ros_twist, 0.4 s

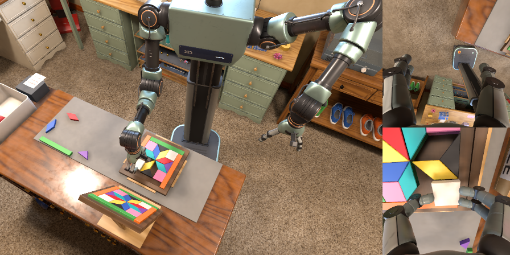R 505 -230 956, -1 0 -100, 97 -26 -1, 42, tips 0 -30 130, 12 29 131, -12 29 131. L 411 363 1226, 0 0 -100, 0 -100 0, 126, tips 0 75 145, 12 -74 147, -12 -74 147. Base. Camera 966 54 2084, -54 -5 -84, -18 98 6

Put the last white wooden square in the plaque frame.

right_twist: {linear: {x: -0.001, y: -0.001, z: -0.021}, angular: {x: 0.00, y: 0.00, z: 0.00}}
right_gripper: {position: 0.027}
right_thumb: {thumb_x: 0.000, thumb_y: 0.000, thumb_z: 0.000}
right_index: {index_x: 0.000, index_y: 0.000, index_z: 0.000}
right_middle: {middle_x: 0.000, middle_y: 0.000, middle_z: 0.000}
left_twist: {linear: {x: 0.000, y: 0.001, z: 0.000}, angular: {x: 0.00, y: 0.00, z: 0.00}}
left_gripper: {position: 0.126}
left_thumb: {thumb_x: 0.000, thumb_y: 0.000, thumb_z: 0.000}
left_index: {index_x: 0.000, index_y: 0.000, index_z: 0.000}
left_middle: {middle_x: 0.000, middle_y: 0.000, middle_z: 0.000}
cmd_vel: {linear: {x: 0.000, y: 0.000}, angular: {z: 0.000}}
